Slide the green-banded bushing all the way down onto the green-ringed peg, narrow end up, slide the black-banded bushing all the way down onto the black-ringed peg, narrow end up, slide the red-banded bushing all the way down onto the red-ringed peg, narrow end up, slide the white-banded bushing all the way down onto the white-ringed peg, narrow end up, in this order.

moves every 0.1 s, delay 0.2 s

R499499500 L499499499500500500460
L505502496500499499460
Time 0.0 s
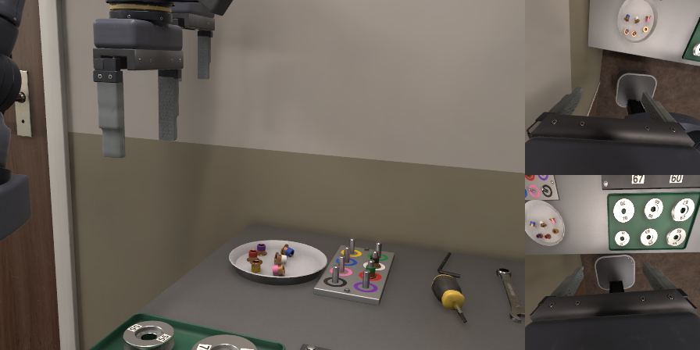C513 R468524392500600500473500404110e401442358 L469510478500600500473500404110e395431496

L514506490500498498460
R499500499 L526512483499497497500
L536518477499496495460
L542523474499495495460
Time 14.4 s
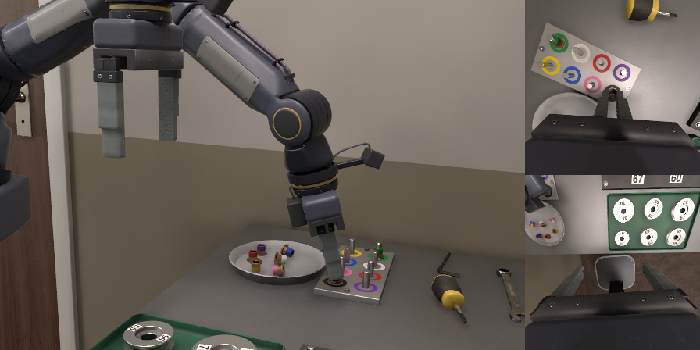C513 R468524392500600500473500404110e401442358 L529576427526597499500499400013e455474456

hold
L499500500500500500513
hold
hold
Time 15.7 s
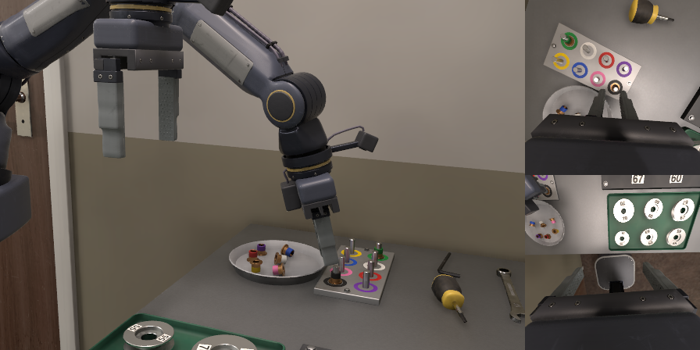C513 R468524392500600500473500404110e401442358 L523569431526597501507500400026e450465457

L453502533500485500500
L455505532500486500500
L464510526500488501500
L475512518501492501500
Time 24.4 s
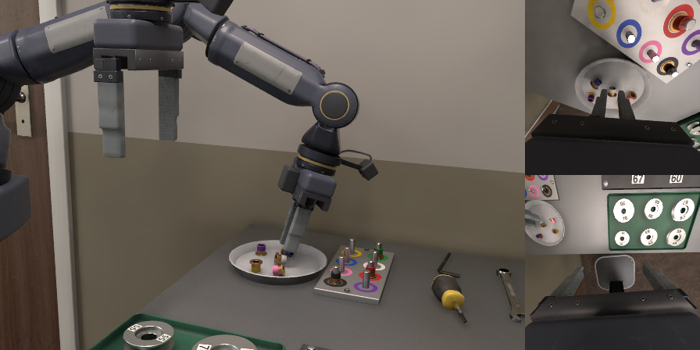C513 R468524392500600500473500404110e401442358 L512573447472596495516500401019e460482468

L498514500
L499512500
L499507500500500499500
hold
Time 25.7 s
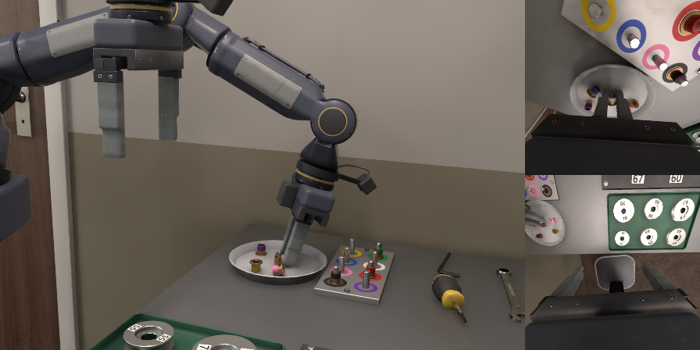C513 R468524392500600500473500404110e401442358 L512579447472596495516500401014e461485468

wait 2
L499489499
L500479499500500499500
L506473499501501493500e493480503
L514474498502502486500e490474503
L525478497503503478500
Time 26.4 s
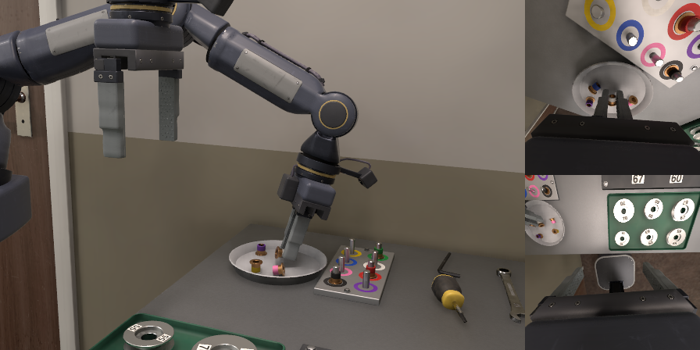C513 R468524392500600500473500404110e401442358 L512573447473596496516500401014e459480468

L533484497504504472500
L536489497504504469500
L536492497504504468500
L536495497503504468500
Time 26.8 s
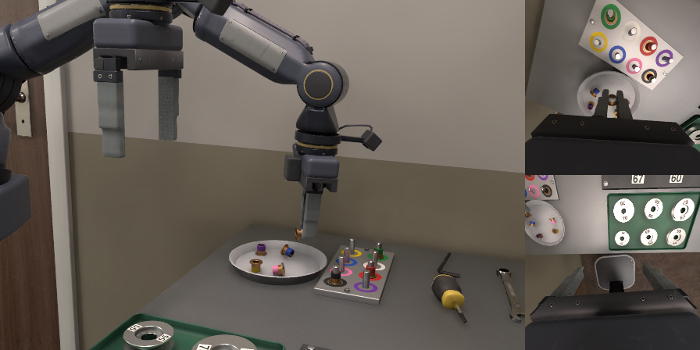C513 R468524392500600500473500404110e401442358 L523566446506600500511500401014e454469467

L537497497502504468500
L536499497502504469500
L534501497502504470500
L527503497501503475500
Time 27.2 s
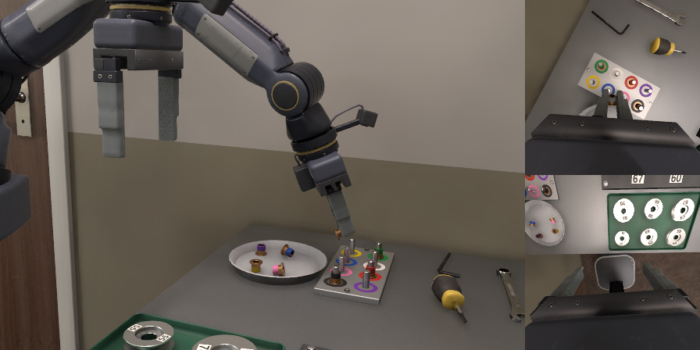C513 R468524392500600500473500404110e401442358 L539564445548588503505500400014e450465459

L520503497500503481500
L511501499500502488500
L503500500
hold
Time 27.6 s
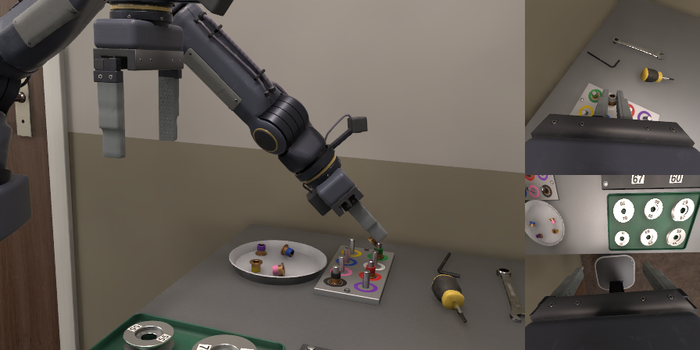C513 R468524392500600500473500404110e401442359 L549566443573568500501500400014e449472441

hold
hold
hold
L499500500
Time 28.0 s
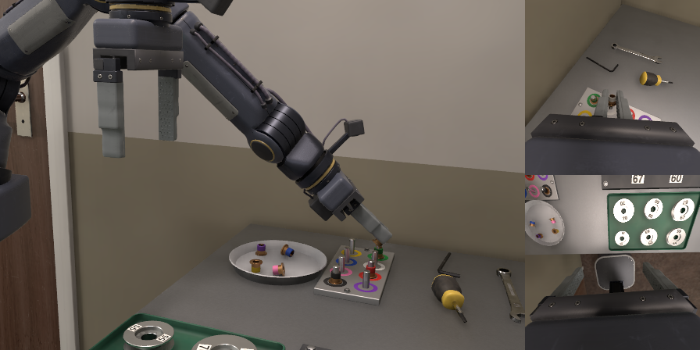C513 R468524392500600500473500404110e401442358 L550566443575567500501500400014e449472439

L500502500
L500505500
L499505500
L498504501
L496501500
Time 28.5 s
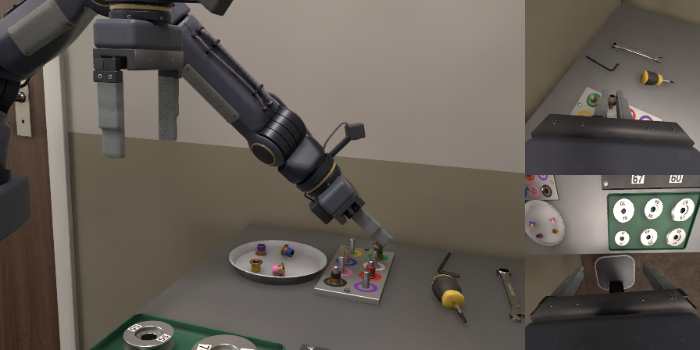C513 R468524392500600500473500404110e401442358 L550568443574567500501500400014e449474439

L494500500
L493499500
L492501500
L494503500
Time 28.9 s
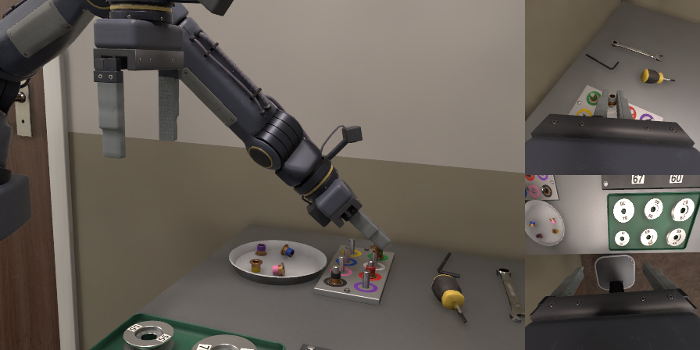C513 R468524392500600500473500404110e401442358 L549568443575566500500500400014e449474437

L497505500
L499505500
L499505500
L499504500
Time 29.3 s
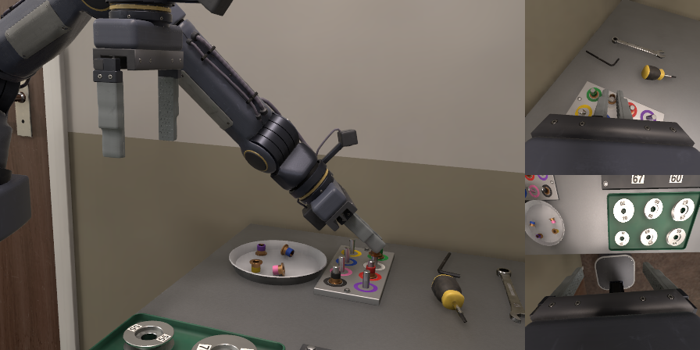C513 R468524392500600500473500404110e401442358 L547570443574567500501500400014e449475435

L499506500
L499505500
L499505500
L499505500
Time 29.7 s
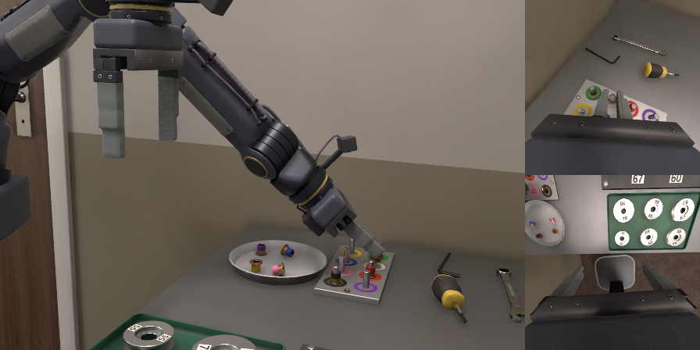C513 R468524392500600500473500404110e401442358 L547573443574567500501500400014e449477434

L499504500
L499503500
hold
hold
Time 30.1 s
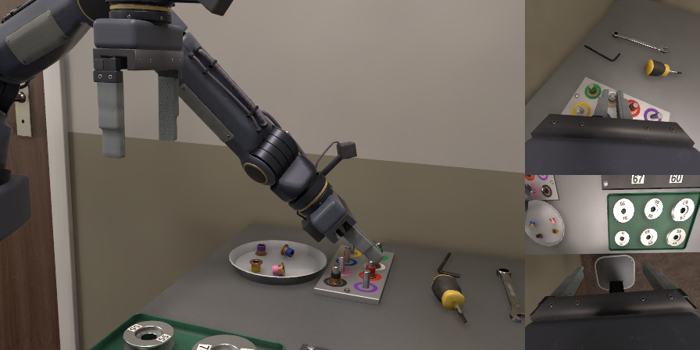C513 R468524392500600500473500404110e401442358 L547574443575567500501500400014e449479434

L499499500
hold
hold
hold
L499499500500500500513
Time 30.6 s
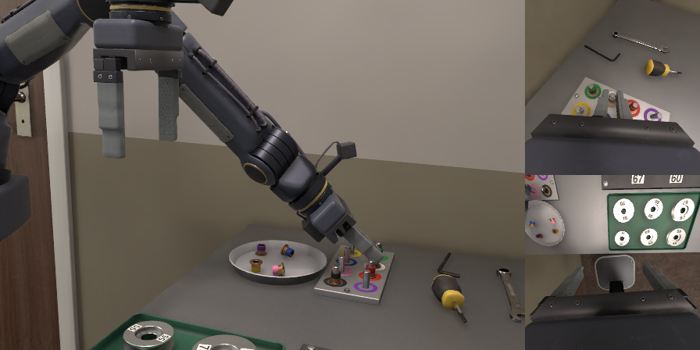C513 R468524392500600500473500404110e401442358 L547574443574567500501500400014e450479434

hold
hold
hold
hold
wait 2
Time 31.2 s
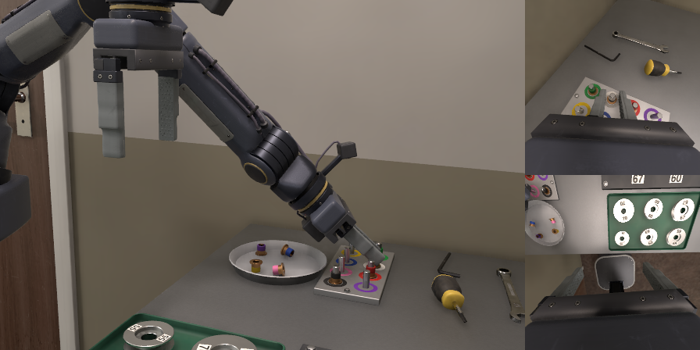C513 R468524392500600500473500404110e401442358 L547574443574567500501500400027e450478434

hold
L499488500500500500534
L499477500
L499469500500500501500
L497467500500500502500
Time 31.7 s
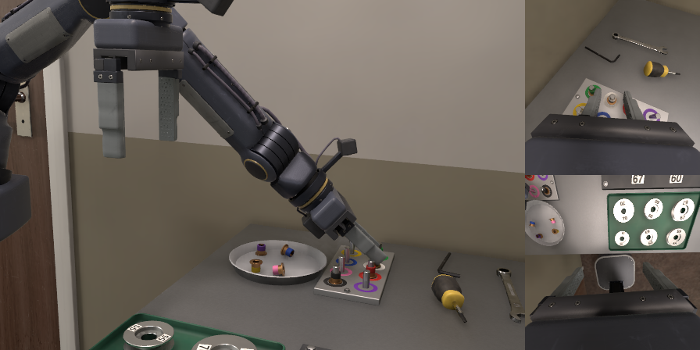C513 R468524392500600500473500404110e401442358 L547570443574567500501500400055e449475436

L493465501500499506500
L488467502500500510500
L486475503500500512500
L486484503500500513500
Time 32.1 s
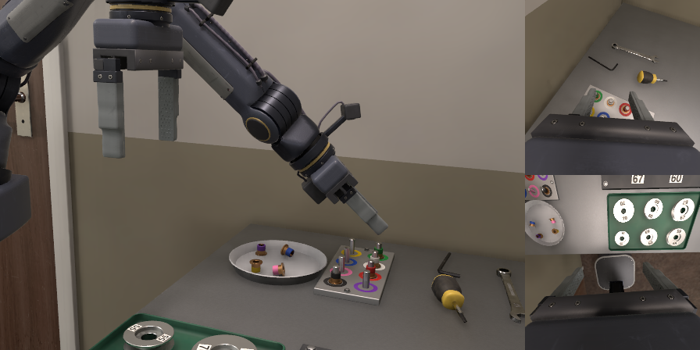C513 R468524392500600500473500404110e401442358 L545557444569572501501500400061e446462449

L488492501500500512500
L491494501500500509500
hold
hold
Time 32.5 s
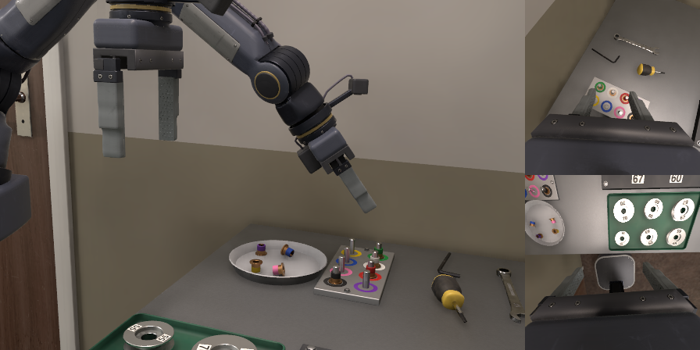C513 R468524392500600500473500404110e401442358 L540552445556583501501501400061e446458462

hold
hold
hold
hold
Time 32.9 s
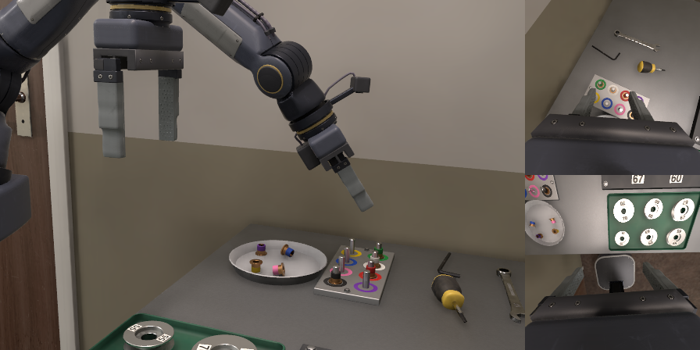C513 R468524392500600500473500404110e401442358 L540552444556583501501501400061e446458462

hold
hold
hold
hold
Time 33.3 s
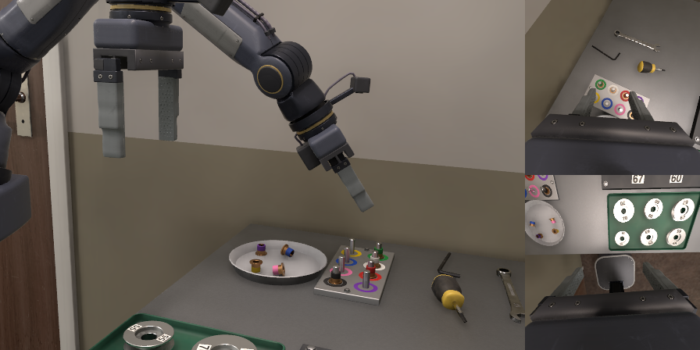C513 R468524392500600500473500404110e401442358 L540552445556583501501500400061e446458462

done
